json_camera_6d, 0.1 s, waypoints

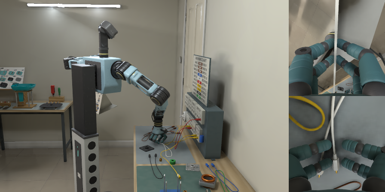R 100 344 1837, 2 98 18, -79 12 -60, 14, tips 19 -15 109, 19 15 109, -19 15 109, -19 -16 109. L -435 -136 2327, -21 98 5, 77 13 62, 0, tips 18 4 129, 19 -9 129, -19 -9 130, -19 3 129. Base. Camera 713, 1 -98 -21
{"right": {"position": [0.100, 0.344, 1.837], "rotation": [0.616, 0.129, -0.777, -0.787, 0.121, -0.604], "gripper": 0.014, "thumb": [0.019, -0.015, 0.109], "index": [0.019, 0.015, 0.109], "middle": [-0.019, 0.015, 0.109], "ring": [-0.019, -0.016, 0.109]}, "left": {"position": [-0.435, -0.136, 2.327], "rotation": [-0.599, -0.168, 0.783, 0.773, 0.133, 0.620], "gripper": 0.000, "thumb": [0.018, 0.004, 0.129], "index": [0.019, -0.009, 0.129], "middle": [-0.019, -0.009, 0.130], "ring": [-0.019, 0.003, 0.129]}, "base": [0.000, 0.000, 0.000]}

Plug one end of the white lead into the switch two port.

{"right": {"position": [0.100, 0.345, 1.837], "rotation": [0.617, 0.132, -0.776, -0.787, 0.114, -0.606], "gripper": 0.012, "thumb": [0.019, -0.013, 0.109], "index": [0.019, 0.013, 0.109], "middle": [-0.019, 0.013, 0.109], "ring": [-0.019, -0.013, 0.109]}, "left": {"position": [-0.434, -0.137, 2.327], "rotation": [-0.599, -0.168, 0.783, 0.774, 0.130, 0.620], "gripper": 0.000, "thumb": [0.019, -0.014, 0.118], "index": [0.018, 0.024, 0.105], "middle": [-0.018, 0.029, 0.097], "ring": [-0.018, -0.031, 0.101]}, "base": [0.001, 0.001, 0.000]}
